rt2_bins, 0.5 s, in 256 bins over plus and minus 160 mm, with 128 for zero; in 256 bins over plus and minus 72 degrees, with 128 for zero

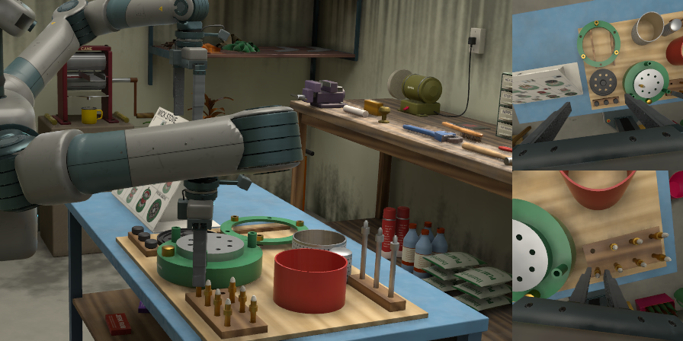R 432 -156 67, 0 0 -100, -38 -93 0, 30. L 546 260 325, 0 0 -100, 0 -100 0, 128. Base. Camera -115 -1632 646, 40 89 -22, 92 -40 4

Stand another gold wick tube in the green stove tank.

0 128 128 128 128 128 128 238 128 128 128 128 128 128 0 128 128 128
